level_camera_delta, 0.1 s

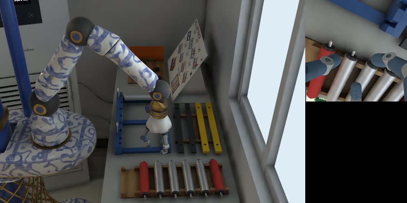R 27 968 1104, 0 100 1, 100 0 -5, 51, tips 0 -34 147, 29 17 146, -29 17 146. Base. Camera 1071, 0 57 82, 100 0 0

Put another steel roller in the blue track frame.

R505505474499489501501t500501500i500500500m500500500 B500500500
